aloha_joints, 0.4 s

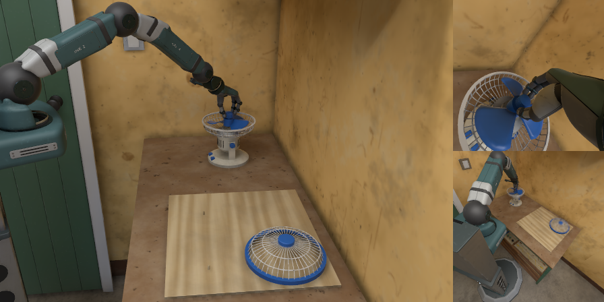R joints -9 60 71 5 5, 794 132 203, 12 7 -99, 99 8 12, 30, tips 14 24 124, 24 70 126, 7 69 125. Torso joints 778. Base. Camera -33 -1189 777, 47 77 -43, 85 -52 1
[-0.154, 1.049, 1.234, 0.087, 0.088, 0.32, 0.014, 0.024, 0.124, 0.024, 0.070, 0.126, 0.007, 0.069, 0.125, 0.778, 0.000, 0.000, 0.000]

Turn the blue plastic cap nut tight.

[-0.201, 1.049, 1.229, 0.094, -0.797, 0.22, 0.015, 0.029, 0.124, 0.024, 0.065, 0.126, 0.007, 0.066, 0.126, 0.778, 0.000, 0.000, 0.000]
